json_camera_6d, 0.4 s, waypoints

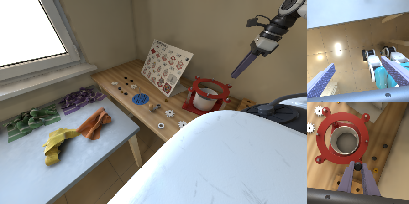R 411 -140 517, -17 64 75, 52 -58 62, 20. L -323 214 1, 0 73 68, 70 -49 52, 128. Base. Head -46 43. Camera 465, 0 -73 -68
{"right": {"position": [0.411, -0.140, 0.517], "rotation": [-0.837, -0.493, 0.237, 0.520, -0.584, 0.623], "gripper": 0.020}, "left": {"position": [-0.323, 0.214, 0.001], "rotation": [-0.716, -0.475, 0.512, 0.698, -0.489, 0.523], "gripper": 0.128}, "base": [0.000, 0.000, 0.000], "head": [-0.798, 0.751]}

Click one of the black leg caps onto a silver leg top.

{"right": {"position": [0.413, -0.139, 0.516], "rotation": [-0.836, -0.496, 0.234, 0.521, -0.585, 0.622], "gripper": 0.000}, "left": {"position": [-0.321, 0.215, -0.001], "rotation": [-0.716, -0.478, 0.509, 0.698, -0.489, 0.523], "gripper": 0.128}, "base": [-0.003, 0.000, 0.000], "head": [-0.797, 0.750]}
